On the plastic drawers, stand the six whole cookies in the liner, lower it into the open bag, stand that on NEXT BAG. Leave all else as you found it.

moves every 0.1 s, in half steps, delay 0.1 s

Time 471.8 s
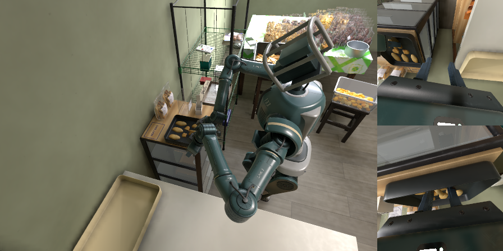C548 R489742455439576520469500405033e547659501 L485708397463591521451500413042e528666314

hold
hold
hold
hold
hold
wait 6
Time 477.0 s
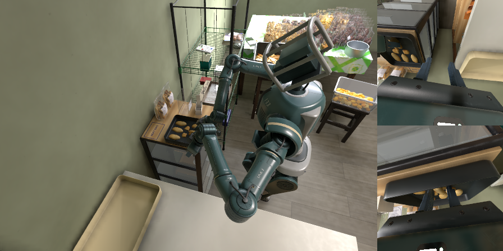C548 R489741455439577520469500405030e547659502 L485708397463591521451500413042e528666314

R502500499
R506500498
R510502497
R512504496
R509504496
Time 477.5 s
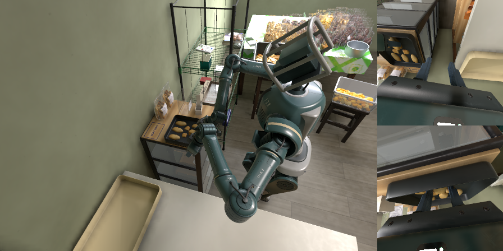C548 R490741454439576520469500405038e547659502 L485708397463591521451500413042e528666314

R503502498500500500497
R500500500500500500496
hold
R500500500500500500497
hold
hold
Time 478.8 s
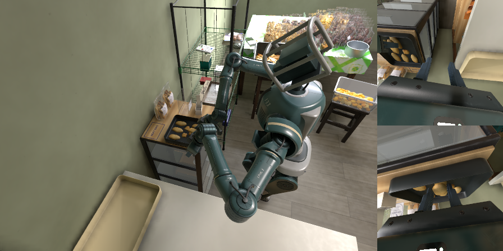C548 R490737454439576520469500405033e547657502 L485708397463591521451500413042e528666314

R500478500
R500492500
hold
hold
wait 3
R501484502494502499500
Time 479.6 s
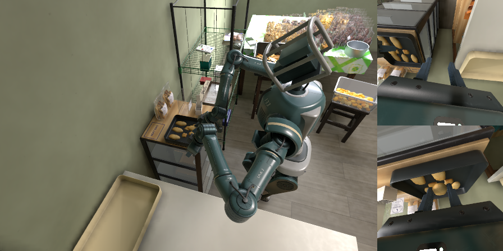C548 R490733454439576520469500405033e548653503 L485708397463591521451500413042e528666314

R502466506488504501500
R503454518472508503500 L500500500
R505450528455514503500
R506442540438520503500
R508438546427524498500
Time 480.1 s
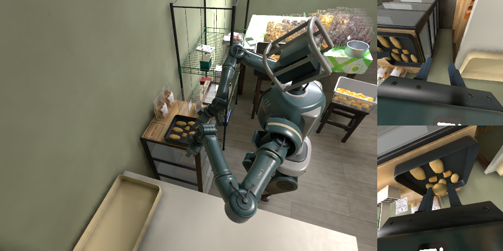C548 R491724457438578509463481409033e554651515 L485708397463591521451500413042e528666314

R510444555422528487500
R510454559421530475500
R509464560424528466500
R510472562427526456500
R510480562431526449500
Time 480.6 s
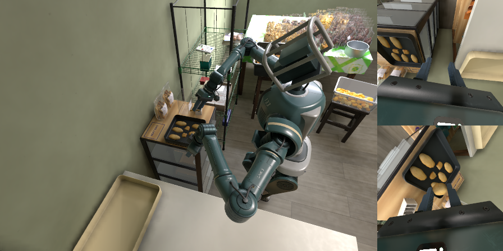C548 R494711472447578468437438453033e575658543 L485708397463591521451500413042e528666314

R510484562436524442500
R510488559446522438500
R511492556453518435500
R509496547462514441500
R507498537474510450500
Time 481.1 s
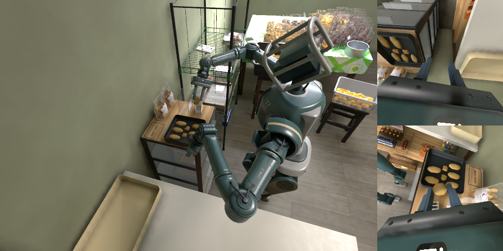C548 R497707489476571434405468501033e582669548 L485708397463591521451500413042e528666314

R504498526483508463500
R503500518490504473500
R501502509495502486500e490494493 Le500500500
hold
hold
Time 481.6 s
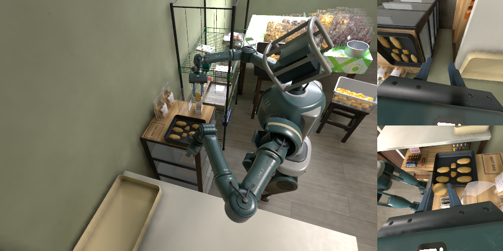C548 R498707495493565424400500509033e577671545 L485708397463591521451500413042e528666314

hold
hold
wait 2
R499518506502498499500
R499538508502496499500
R499560506
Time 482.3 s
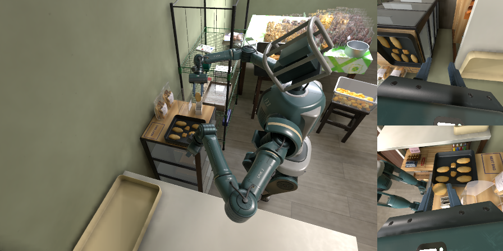C548 R498708496493565424400500509033e577671545 L485708397463591521451500413042e528666314

R500570500
R500570500
R499562498
R499550496
R499538496
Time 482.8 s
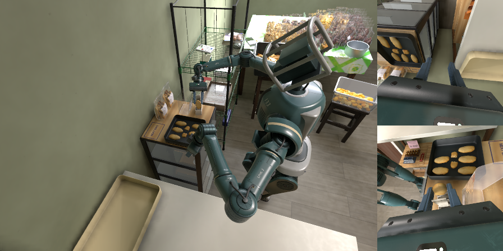C548 R498725496494565424400500508033e575679544 L485708397463591521451500413042e528666314

R502536499502500499496
R500532500502500499508
R499516498
R500504500501500502508
hold
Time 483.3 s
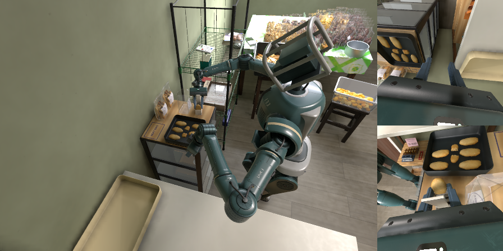C548 R498733496495565425400501508033e575683542 L485708397463591521451500413042e528666314

hold
hold
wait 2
R500500500500500500510
hold
hold
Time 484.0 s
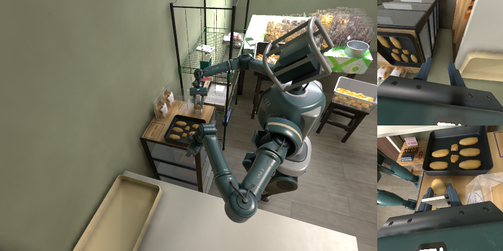C548 R498733496494566425400500508038e575683543 L485708397463591521451500413042e528666314

hold
R500492500
R500476500
R500454500
R500432500e503462508
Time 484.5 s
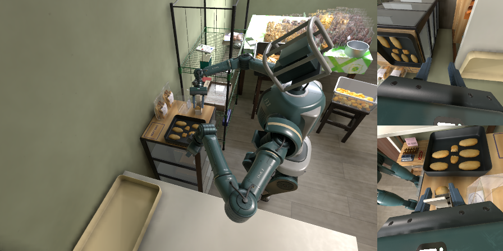C548 R498730496494566425400500508042e575682543 L485708397463591521451500413042e528666314

R500418497501500502500
R501416494503498505500
R499428488509496516500
R498450480517494530500
R497474468524488544500
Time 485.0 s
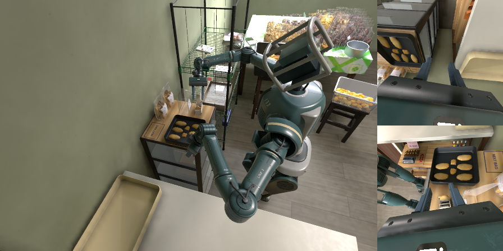C548 R498711495491568427400494506042e577672545 L485708397463591521451500413042e528666314

R497492458536482553500
R495504449546476558540e506460501
R494510443560468556540e488448487
R493518439568460547540e463442465
R492526437573456536540
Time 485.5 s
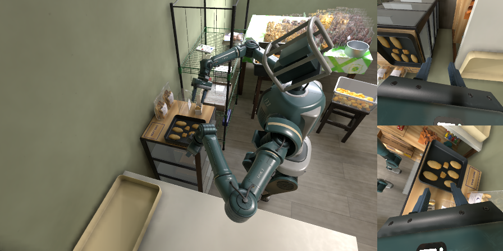C548 R496709483468582452415453476055e579662546 L485708397463591521451500413042e528666314

R493538439573454526534
R492554441572450515500
R492564447568450505500
R493564456556456496500
R496556466543466491500
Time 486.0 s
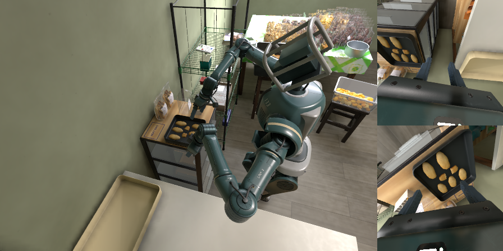C548 R494720467462592495449475418098e561651526 L485708397463591521451500413042e528667314

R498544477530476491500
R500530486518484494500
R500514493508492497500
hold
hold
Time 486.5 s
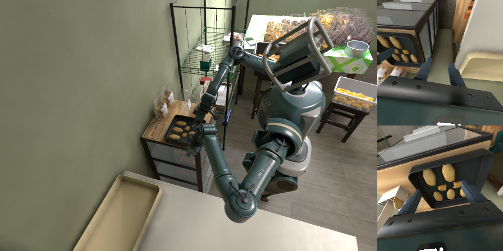C548 R493730461468594511467500405098e552653512 L485708397463591521451500413042e528667314

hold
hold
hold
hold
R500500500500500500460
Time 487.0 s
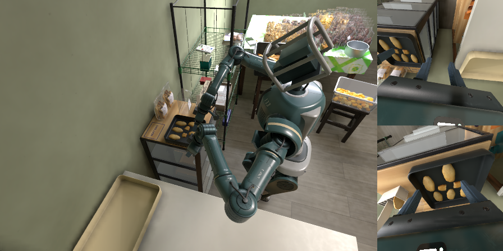C548 R493730461468594511467500406098e552653512 L485708397463591521451500413042e528667314

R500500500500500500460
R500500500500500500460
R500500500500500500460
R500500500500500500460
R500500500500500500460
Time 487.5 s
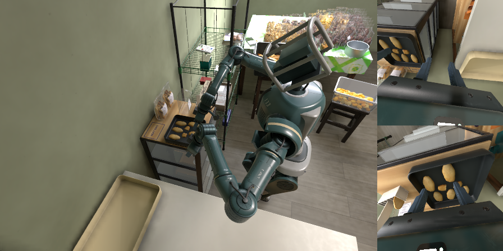C548 R493730461468594511467500406060e552653512 L485708397463591521451500413042e528667314

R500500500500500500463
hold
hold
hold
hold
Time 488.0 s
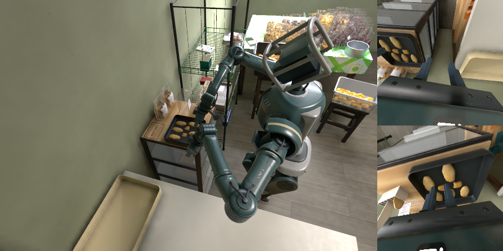C548 R493730461468594511467500406019e552653512 L485708397463591521451500413042e528667314

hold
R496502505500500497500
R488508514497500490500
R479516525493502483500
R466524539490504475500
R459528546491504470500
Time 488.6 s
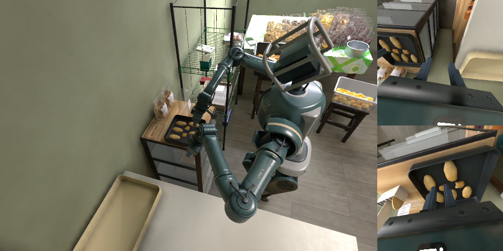C548 R491732464474596509467500406019e552656513 L485708397463591521451500413042e528667314

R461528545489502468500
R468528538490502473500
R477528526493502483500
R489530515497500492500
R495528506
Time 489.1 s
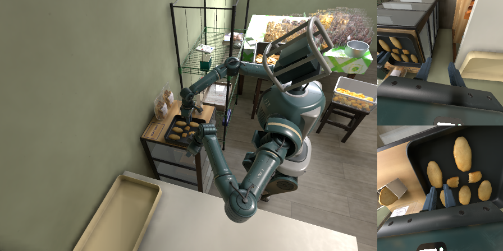C548 R482739474499600500464500407019e548668508 L485708397463591521451500413042e528667314

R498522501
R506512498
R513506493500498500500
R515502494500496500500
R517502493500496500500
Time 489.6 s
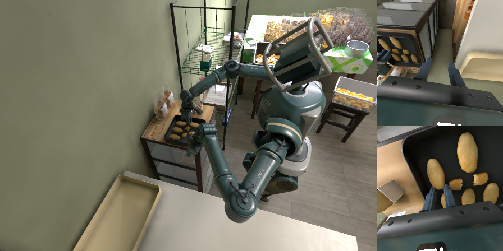C548 R483744475500600500465500406019e548671508 L485708397463591521451500413042e528667314

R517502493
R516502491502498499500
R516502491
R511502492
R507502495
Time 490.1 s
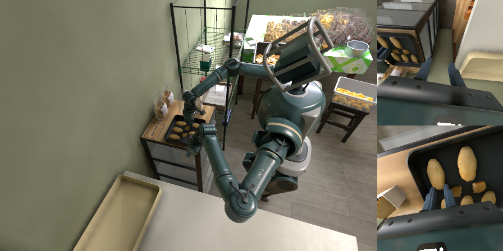C548 R487744472500600501467501406019e549670510 L485708397463591521451500413042e528667314

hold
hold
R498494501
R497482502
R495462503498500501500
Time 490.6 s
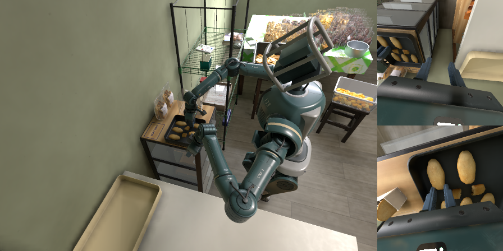C548 R488744472501600501467501405019e549669510 L485708397463591521451500413042e528667314

R495446506500498500507
R500428510500494500500
R505414514500490500500e513448515
R511404522500488500500e517444520
R515402531500488500500e524446527
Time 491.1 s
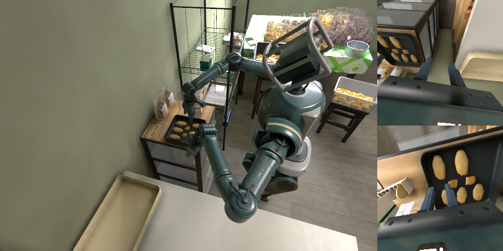C548 R487728474500600500471500404026e551661513 L485708397463591521451500413042e528667314

R519416548500488500500
R522434565500486500500
R527456582499486498500
R530474589499486498500
R525488583500490500500
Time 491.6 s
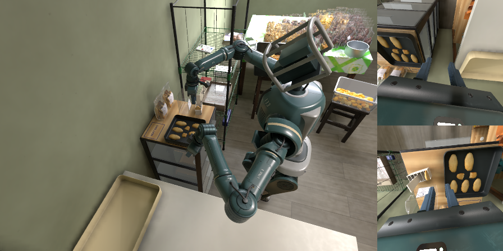C548 R493707488500600500483500401026e559650524 L485708397463591521451500413042e528667314

R519496568502492499500
R515498548502494499500
R509500533500496500500
R504500516
hold
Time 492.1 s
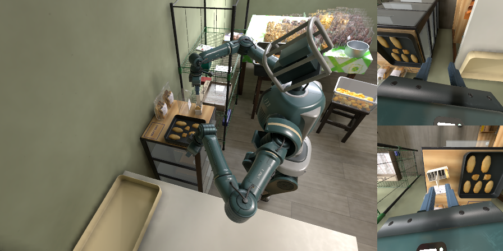C548 R498706505500600500490500400026e568651534 L485708397463591521451500413042e528667314

hold
hold
hold
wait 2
R501516502
R503532505
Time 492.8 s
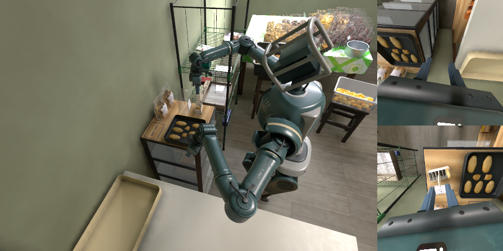C548 R499706505500600500490500400026e568651534 L485708397463591521451500413042e528667314

R503546505e502510506
R501548502e501512504
R500542500
R500534500
R500518500
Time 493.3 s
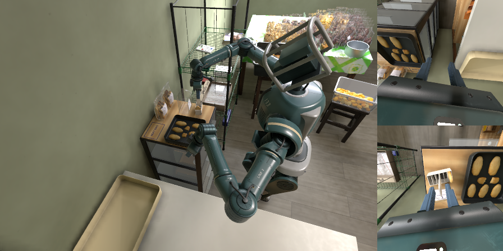C548 R499716506500600500490500400026e568654535 L485708397463591521451500413042e528666314

hold
hold
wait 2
R500500500500502500496
hold
R500500500500500500496
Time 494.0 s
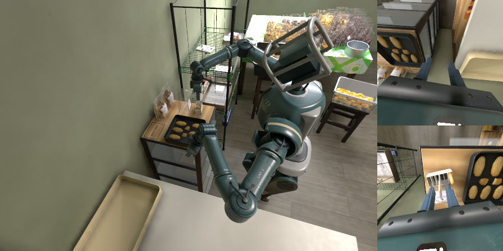C548 R499719506500600500490500401023e567656535 L485708397463591521451500413042e528667314

R500500500500500500496
R500500500500500500496
R500500500500500500496
R500500500500500500496
R500500500500500500496
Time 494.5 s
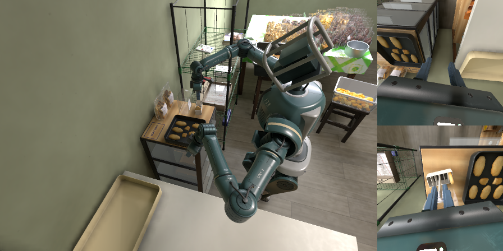C548 R499719506500600500490500401014e567656535 L485708397463591521451500413042e528666314

R500500500500500500497
hold
R500500500500500500497
hold
hold
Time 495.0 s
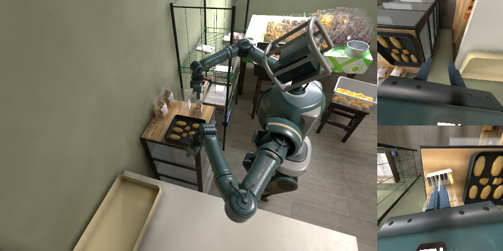C548 R499719506500600500490500401003e568656535 L485708397463591521451500413042e528666314

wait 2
R500500500500500500506
R500496500
R503490500500502500500
R508488497500506500500
R514494495500514500500
R518498494500516500500
R518500494500518500500
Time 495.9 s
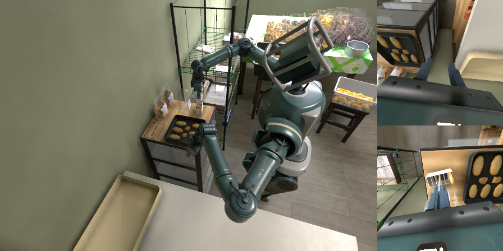C548 R501717505500600500484500401003e569654536 L485708397463591521451500413042e528666314

R520500493500518500500
R518502494500516500500
R514504495500512500500
R508508497500508500500
R503510498
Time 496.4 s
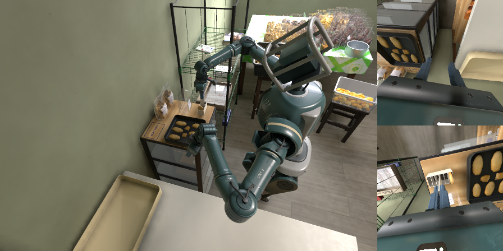C548 R505717504500600500470500405003e571653538 L485708397463591521451500413042e528666314

hold
hold
hold
R500500500500500500523
hold
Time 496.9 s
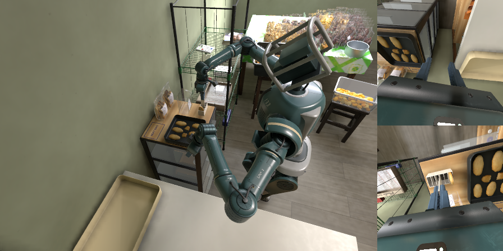C548 R506719503500600500469500405003e571654538 L485708397463591521451500413042e528666314

hold
hold
hold
hold
R500494500
R500482500
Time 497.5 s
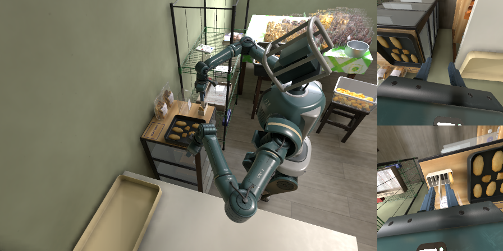C548 R506719503500600500469500405026e571654538 L485708397463591521451500413042e528666314

R500468500
R500454500
R496456491501500502540
R493474476503500505540
R487494455504500509540
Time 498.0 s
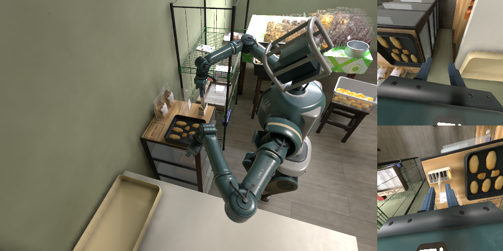C548 R505710503499600500469500405028e572650538 L485708397463591521451500413042e528666314

R482508434505500514540
R476520419506500518540e469490463
R472532402506502523540
R471542398506502523534
R473556401506500523500
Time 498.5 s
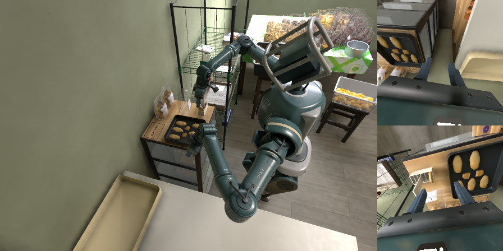C548 R500713484485599506468501405073e564648529 L485708397463591521451500413042e528666314

R478562418504500519500
R482560434503500515500
R486548453504500512500
R489534468503500508500
R494520482501500504500
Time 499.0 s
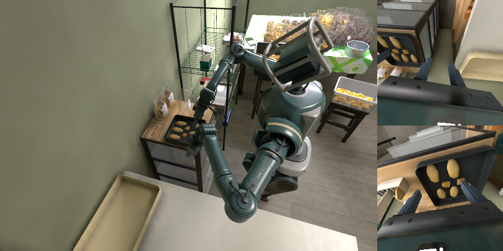C548 R494727464470595511468501405098e553653515 L485708397463591521451500413042e528666314

hold
R500502500
hold
hold
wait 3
R499506498496500491509
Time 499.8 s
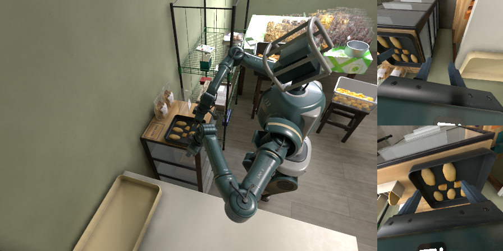C548 R493730462468594511468500405098e552655513 L485708397463591521451500413042e528667314

R499512498493498480500
R499518498491496470500
R499522498489496464500
R500524500488496467500
R500524500491498474500
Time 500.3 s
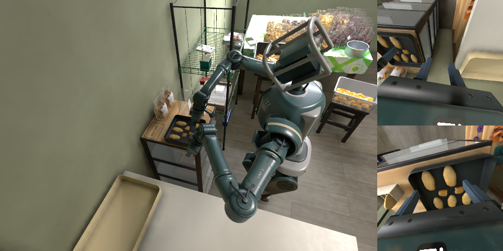C548 R493734461488599504469500405107e550661511 L485708397463591521451500413042e528667314

R500528500
R500532500499500496500
R500534500
R498528501
R500518500
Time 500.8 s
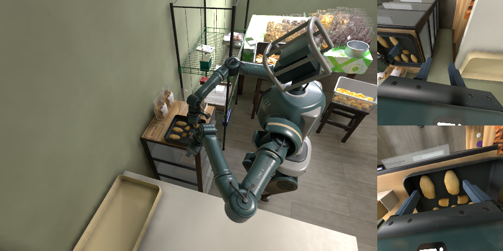C548 R493741461500600500470500405107e548668508 L485708397463591521451500413042e528667314

hold
hold
hold
R499500498500500500485
R498500497
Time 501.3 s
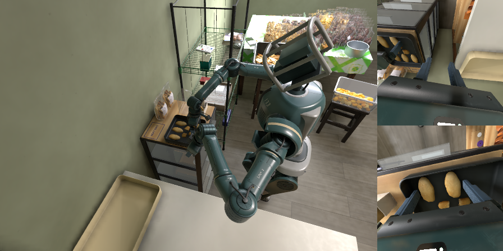C548 R493744461500600500470500405107e548669508 L485708397463591521451500413042e528667314

R498500494
R498500494500500503500
R498498497504500512500
R496498501507500524500
R497496502511500536500
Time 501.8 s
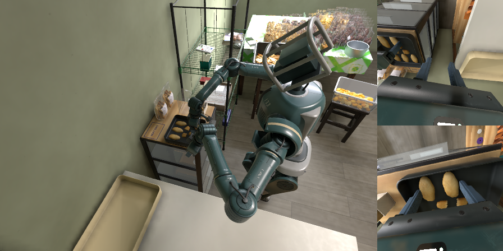C548 R492743460494600502470500404092e548668508 L485708397463591521451500413042e528667314

R497496502515500548500
R497496502516500557500
R497496502518500559500
R496496501515502551500
R497498500511500539500e494492482
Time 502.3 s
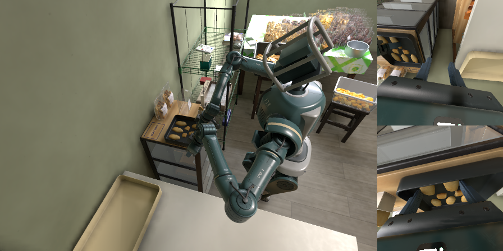C548 R491742461449585516471501404092e550660510 L485708397463591521451500413042e528667314

R497500500505500521500
R498500501501500509460
R498500501501500502460
R501500502500500500460
R500500500499500498460
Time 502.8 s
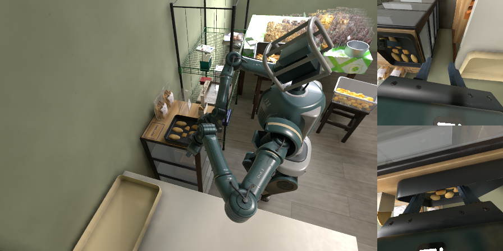C548 R490742461438576519471500404075e549659508 L485708397463591521451500413042e528666314

R500500500499500498465
hold
hold
hold
hold
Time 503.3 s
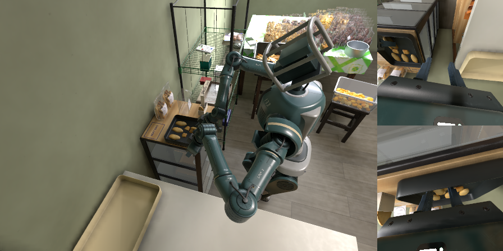C548 R491742461438577519471500404036e549659508 L485708397463591521451500413042e528666314

hold
R500500503
R501500504
R501500504
hold
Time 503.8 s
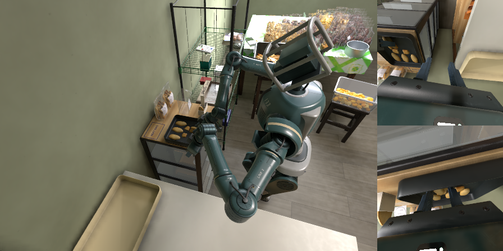C548 R491742461438577519471500404036e549659508 L485708397463591521451500413042e528666314

R501500502
hold
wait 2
R500500500500500500497
R500500500500500500496
hold
